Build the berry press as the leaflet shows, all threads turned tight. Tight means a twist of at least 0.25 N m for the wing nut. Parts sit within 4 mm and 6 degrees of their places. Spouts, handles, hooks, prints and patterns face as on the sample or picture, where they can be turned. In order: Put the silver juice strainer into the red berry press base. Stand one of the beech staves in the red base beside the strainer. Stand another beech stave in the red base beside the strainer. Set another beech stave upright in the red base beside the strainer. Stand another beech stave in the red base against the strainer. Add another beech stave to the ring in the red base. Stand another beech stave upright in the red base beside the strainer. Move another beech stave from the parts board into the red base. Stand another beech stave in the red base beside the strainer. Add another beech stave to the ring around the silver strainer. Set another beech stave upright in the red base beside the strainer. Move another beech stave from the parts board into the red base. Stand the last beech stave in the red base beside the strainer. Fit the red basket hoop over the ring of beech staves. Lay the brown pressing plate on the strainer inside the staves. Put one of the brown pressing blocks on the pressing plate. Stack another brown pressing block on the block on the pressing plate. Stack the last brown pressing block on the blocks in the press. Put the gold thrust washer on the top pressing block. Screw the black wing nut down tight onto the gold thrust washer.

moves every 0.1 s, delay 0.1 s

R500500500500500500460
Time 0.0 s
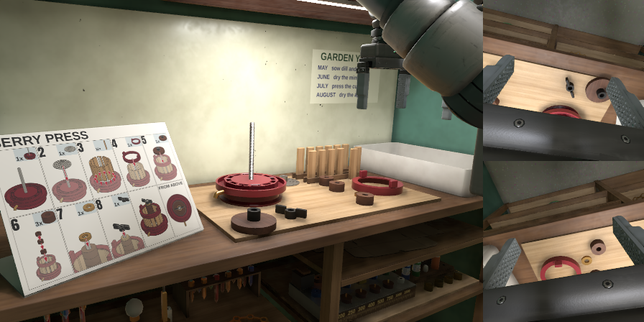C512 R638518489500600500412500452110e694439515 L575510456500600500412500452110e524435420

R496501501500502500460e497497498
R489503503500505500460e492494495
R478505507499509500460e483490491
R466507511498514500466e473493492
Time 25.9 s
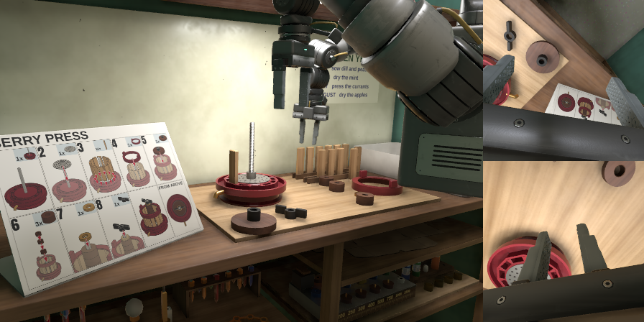C512 R555547568495600502591505459032e616460579 L525510452500600500446500416110e498435395

R506498545499519500500
R504503544500519498500
R501507542501519497500
R499512538502518495500e479505497
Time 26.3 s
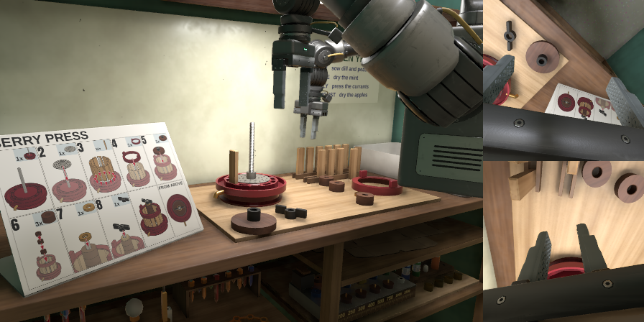C512 R558546588495600501575504434032e621463582 L525510451500600500446500416110e498435395

R497516534503517493500
R495516527503514493500
R495513517502509495500
R496508509502505497500
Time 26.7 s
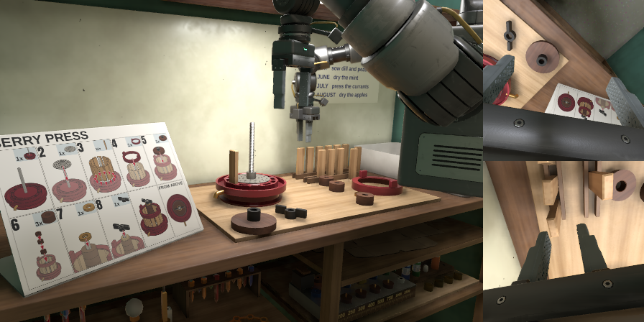C512 R557552602505600504557500418032e610467580 L525510451500600500446500416110e498435395

hold
R500500500
hold
hold
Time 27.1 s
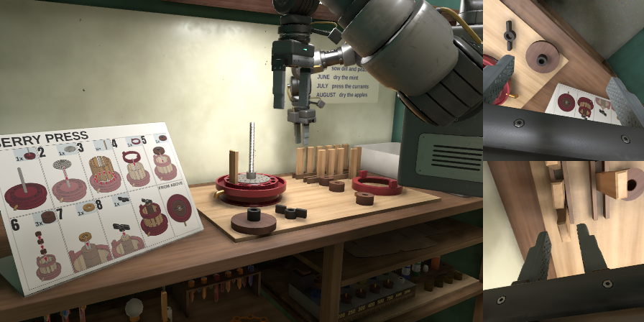C512 R556554605508600505553500415032e606468579 L525510452500600500446500416110e498435395

R499507500
R498515499500499500500
R498521499
R498523500
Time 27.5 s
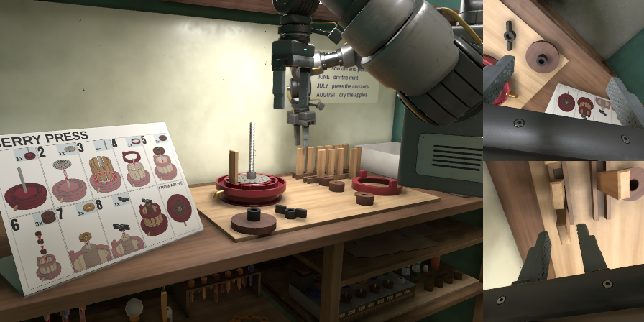C512 R556557604508600505554500416032e605470579 L525510451500600500446500416110e498435395

R500517500
R500510500
hold
hold
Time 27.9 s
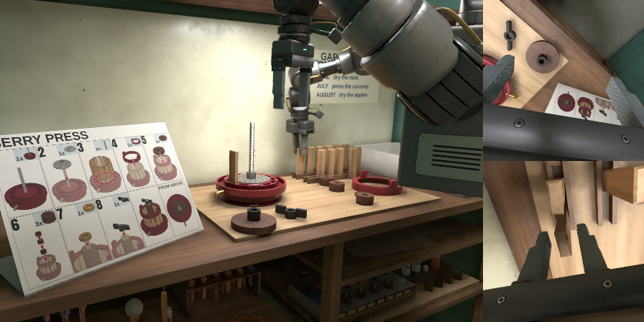C512 R556564604508600505554500416032e604475580 L525510452500600500446500416110e498435395

R500499500500500500468
R500500500
hold
hold
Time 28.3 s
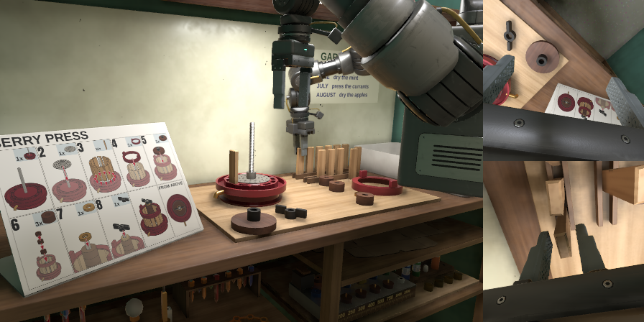C512 R555564604508600505554500416022e604475580 L525510452500600500446500416110e498435395

hold
hold
R500498500
R500491500
R499483499500501501500
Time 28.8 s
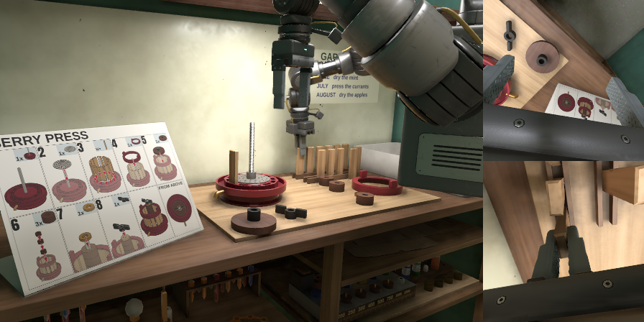C512 R555564604508600505554500416011e604475580 L525510452500600500446500416110e498435395

R497478495498505503500
R494477490496511505500
R492483486494515505500
R491490480493516505500e509497502
